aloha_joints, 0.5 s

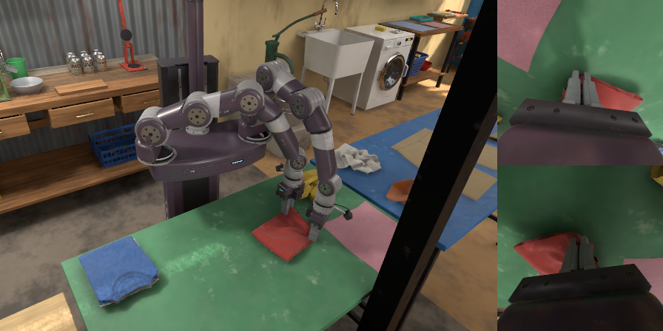R joints -63 65 -5 88 -4 35 56, 281 219 856, 1 -6 -100, -17 98 -6, 7. L joints 15 22 71 63 12 26 -173, 407 260 818, 0 -10 -100, 54 -84 8, 8. Torso joints 747. Base. Camera 1100 -418 1709, -73 41 -55, 46 89 6
[0.258, 0.393, 1.231, 1.102, 0.214, 0.450, -3.021, 0.09, -1.091, 1.130, -0.088, 1.530, -0.061, 0.616, 0.970, 0.07, 0.747, 0.000, 0.000, 0.000]

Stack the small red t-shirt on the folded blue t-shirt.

[0.207, 0.298, 1.223, 1.186, 0.090, 0.440, -2.883, 0.05, -1.079, 1.098, -0.079, 1.570, -0.027, 0.575, 0.890, 0.05, 0.747, 0.000, 0.000, 0.000]
